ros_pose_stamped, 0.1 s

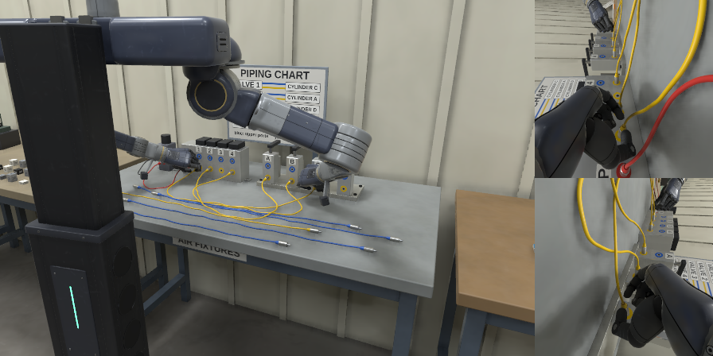R 561 -374 885, 76 -13 -64, 17 99 1, 9, tips 18 30 106, 18 64 108, 7 43 74, -10 40 66, -22 40 58. L 647 112 884, 73 -26 -63, 17 96 -20, 9, tips 17 -30 107, 18 -64 108, 6 -43 74, -10 -40 66, -22 -39 59. Base. Camera -701 -522 1366, 92 23 -33, 24 -97 0
right_pose: {position: {x: 0.5611, y: -0.3738, z: 0.8850}, orientation: {x: 0.079, y: 0.902, z: -0.033, w: 0.424}}
right_gripper: {position: 0.0089}
right_thumb: {thumb_x: 0.0176, thumb_y: 0.0299, thumb_z: 0.1065}
right_index: {index_x: 0.0175, index_y: 0.0642, index_z: 0.1080}
right_middle: {middle_x: 0.0066, middle_y: 0.0434, middle_z: 0.0736}
right_ring: {ring_x: -0.0099, ring_y: 0.0403, ring_z: 0.0659}
right_little: {little_x: -0.0219, little_y: 0.0398, little_z: 0.0579}
left_pose: {position: {x: 0.6472, y: 0.1119, z: 0.8842}, orientation: {x: 0.037, y: 0.902, z: -0.128, w: 0.412}}
left_gripper: {position: 0.0086}
left_thumb: {thumb_x: 0.0175, thumb_y: -0.0301, thumb_z: 0.1067}
left_index: {index_x: 0.0177, index_y: -0.0643, index_z: 0.1081}
left_middle: {middle_x: 0.0063, middle_y: -0.0431, middle_z: 0.0742}
left_ring: {ring_x: -0.0100, ring_y: -0.0402, ring_z: 0.0657}
left_little: {little_x: -0.0217, little_y: -0.0390, little_z: 0.0592}
base: {forward: 0.0000, left: 0.0000, turn_left: 0.000}

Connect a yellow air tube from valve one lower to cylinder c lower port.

right_pose: {position: {x: 0.5606, y: -0.3738, z: 0.8855}, orientation: {x: 0.079, y: 0.902, z: -0.033, w: 0.424}}
right_gripper: {position: 0.0093}
right_thumb: {thumb_x: 0.0175, thumb_y: 0.0300, thumb_z: 0.1064}
right_index: {index_x: 0.0173, index_y: 0.0641, index_z: 0.1079}
right_middle: {middle_x: 0.0065, middle_y: 0.0436, middle_z: 0.0736}
right_ring: {ring_x: -0.0099, ring_y: 0.0403, ring_z: 0.0662}
right_little: {little_x: -0.0214, little_y: 0.0386, little_z: 0.0595}
left_pose: {position: {x: 0.6463, y: 0.1122, z: 0.8842}, orientation: {x: 0.037, y: 0.902, z: -0.128, w: 0.412}}
left_gripper: {position: 0.0090}
left_thumb: {thumb_x: 0.0174, thumb_y: -0.0300, thumb_z: 0.1067}
left_index: {index_x: 0.0180, index_y: -0.0646, index_z: 0.1080}
left_middle: {middle_x: 0.0063, middle_y: -0.0432, middle_z: 0.0744}
left_ring: {ring_x: -0.0101, ring_y: -0.0407, ring_z: 0.0659}
left_little: {little_x: -0.0216, little_y: -0.0393, little_z: 0.0585}
base: {forward: 0.0002, left: -0.0001, turn_left: 0.000}
